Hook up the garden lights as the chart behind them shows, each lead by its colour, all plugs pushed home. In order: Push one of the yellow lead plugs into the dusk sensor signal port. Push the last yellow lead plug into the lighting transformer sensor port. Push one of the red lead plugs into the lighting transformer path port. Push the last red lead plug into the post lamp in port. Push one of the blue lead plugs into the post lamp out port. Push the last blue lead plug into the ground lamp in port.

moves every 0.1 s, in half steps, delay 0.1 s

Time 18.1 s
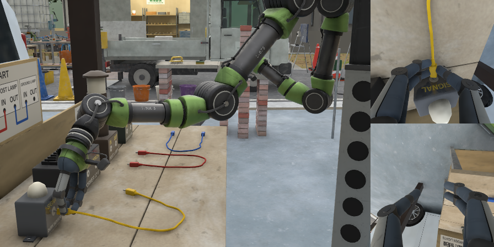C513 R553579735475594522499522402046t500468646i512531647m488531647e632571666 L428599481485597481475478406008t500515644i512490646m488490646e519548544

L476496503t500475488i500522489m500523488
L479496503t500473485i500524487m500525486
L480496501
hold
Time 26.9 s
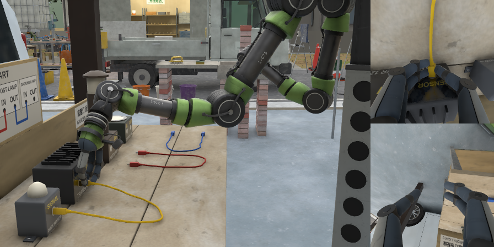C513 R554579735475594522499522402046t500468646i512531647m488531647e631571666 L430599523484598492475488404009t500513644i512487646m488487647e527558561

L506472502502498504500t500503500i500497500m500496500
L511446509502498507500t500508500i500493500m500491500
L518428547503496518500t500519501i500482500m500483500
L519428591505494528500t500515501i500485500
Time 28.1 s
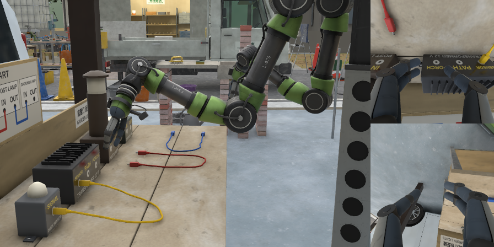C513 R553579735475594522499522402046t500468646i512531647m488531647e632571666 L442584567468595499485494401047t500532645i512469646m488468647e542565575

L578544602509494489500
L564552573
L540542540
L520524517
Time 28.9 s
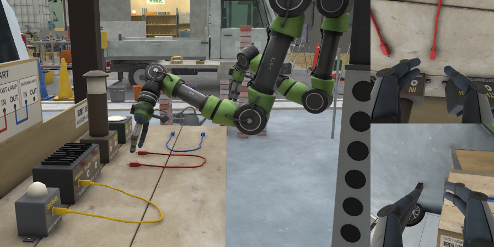C513 R553579735475594522499522402046t500468646i512531647m488531647e632571666 L457594588473596504488501401047t500532645i512469646m488468647e552568578

L503520500504500493500t500496500i500505500m500505500
L503542497506500487500
L503560497507498482500t500495500m500505500
L500564497509498484500t500496500i500505500m500505500
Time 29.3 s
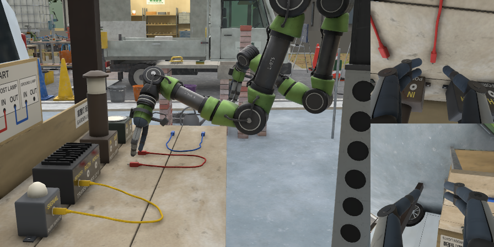C513 R553579735475594522499522402046t500468646i512531647m488531647e632571666 L457598588477597506488503401040t500529645i512472646m488472647e551568578

L501558498t500496500i500505500m500505500
L504544498502500494500t500496500m500505500
L504526498t500496500i500505500m500505500
Lt500496500i500504500m500505500
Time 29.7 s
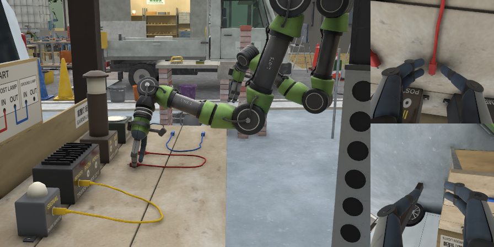C513 R553579735475594522499522402046t500468646i512531647m488531647e632571666 L457607588484598509489507401030t500524645i512477646m488477647e550568578

Lt500496500i500505500m500505500
Lt500496500i500505500m500506500
Lt500496500i500505500m500505500
Lt500496500i500505500m500506500
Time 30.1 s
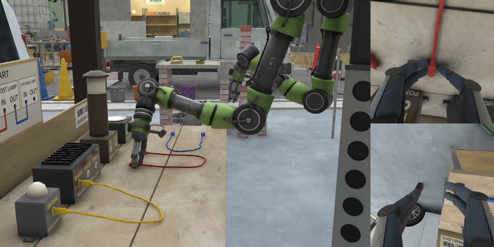C513 R553579735475594522499522402046t500468646i512531647m488531647e632571666 L457608588483598508489507401021t500521645i512483646m488483647e550568578

Lt500496500i500505500m500506499
Lt500496500i500505500m500506499
Lt500496500i500505500m500505500
Lt500501500i500505500m500499500
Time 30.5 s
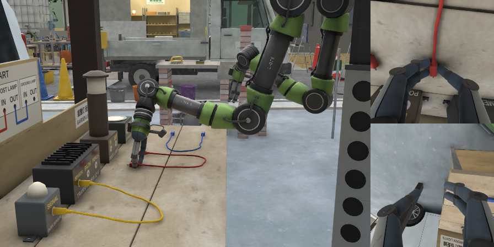C513 R553579735475594522499522402046t500468646i512531647m488531647e632571666 L457608588483598508489507401013t500518645i512488647m488489647e550568578

Lt500495498i500504498m500504498
Lt500482492i500513494m500514493
Lt500471485i500521489m500523489
Lt500470483i500524488m500525487
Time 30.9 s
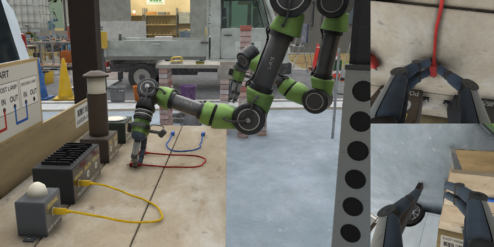C513 R553580736475594522499522402046t500468646i512531647m488531647e632571666 L457608588484598509489507401009t500516644i512489646m488490646e550568578

hold
Li500524488
L501486498t500473485
L498460496499500502500i500524487
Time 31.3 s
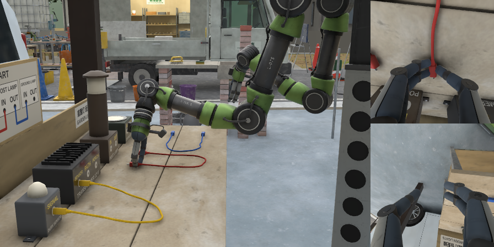C513 R553579735475594522499522402046t500468646i512531647m488531647e632571666 L457608588484598509489507401007t500514643i512489646m488490646e550568578

L484430481496502507500t500475487i500522489m500523488
L463410455493502515500t500481491i500518492m500519491
L448412423489502519500t500482492i500517492m500518492
L440426395487502521500
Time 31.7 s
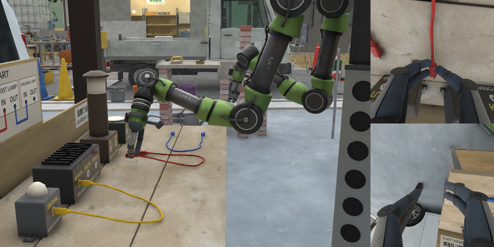C513 R553579735475594522499522402046t500468646i512531647m488531647e632571666 L453597584479598506488504401008t500514643i512489646m488490646e548567578

L447450372487502515500
L462470357488504508500
L479494350489504498500t500478489i500520490m500521489
L496518351490506487500t500475487i500522489m500523488
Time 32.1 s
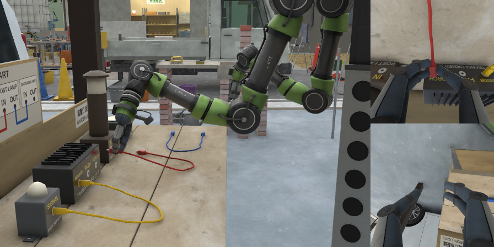C513 R553579735475594522499522402046t500468646i512531647m488531647e632571666 L445589563472596500486496401008t500515644i512489646m488490646e544566574

L498540374493506481500t500473485i500524487m500525486
L485556413496504483500
L477552454496502489500
L482534482
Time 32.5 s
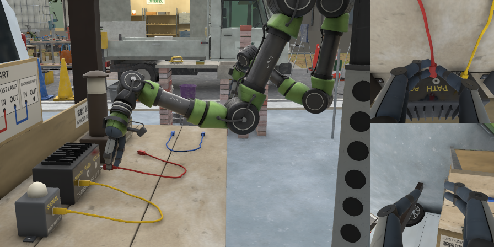C513 R553579735475594522499522402046t500468646i512531647m488531647e632571666 L443596543481598498483495402007t500514643i512490646m488490646e540565568

hold
Lt500478489i500520490m500521489
Lt500482492i500517492m500518491
hold
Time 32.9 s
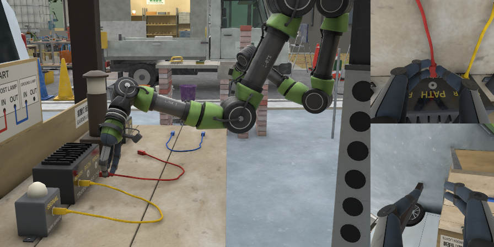C513 R553579735475594522499522402046t500468646i512531647m488531647e632571666 L441599542483598497482494402008t500514643i512490646m488490646e538564567

hold
L497498500501506498500
L492496501501510496500
L487494500500512494500
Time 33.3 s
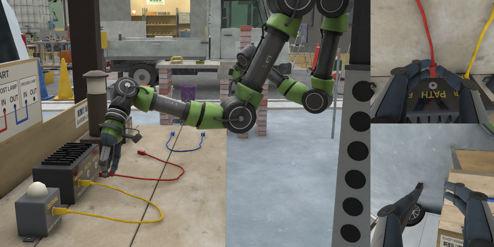C513 R553579735475594522499522402046t500468646i512531647m488531647e632571666 L441599542483599498481494402008t500515644i512490646m488490646e538564567

L484494500500512494500
L483494501498510496500
L480496501
L479498503
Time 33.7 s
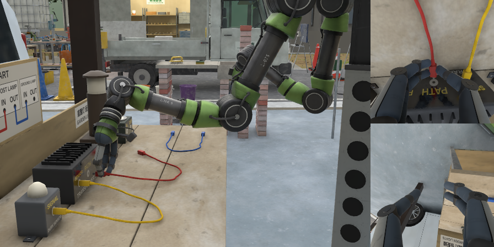C513 R553579735475594522499522402046t500468646i512531647m488531647e632571666 L438599542486599498474495403008t500515644i512490646m488490646e535562567

L476498503
L476496503
L478498504
L476496503t500480491i500519491m500520490
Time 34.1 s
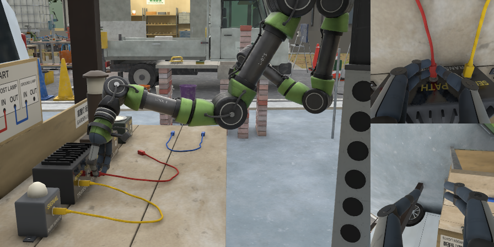C513 R553579735475594522499522402046t500468646i512531647m488531647e632571666 L434599542487599498474495404008t500515644i512489646m488490646e531560567

L475498505t500477489i500521489m500522489
L476498503t500475487i500524487m500524487
Lt500472484
Li500524488
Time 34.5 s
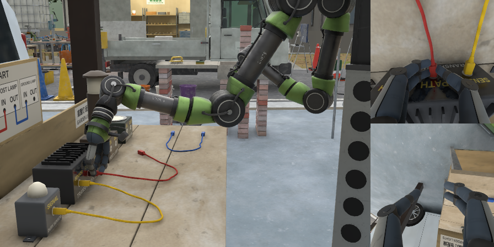C513 R554579735475594522499522402046t500468646i512531647m488531647e632571666 L432599543488599498474495404008t500514644i512489646m488490646e529559567

hold
hold
L494498500t500485494i500513495m500513495
L502498501t500501500i500501500m500501500
L502498501t500501500i500499500m500499500
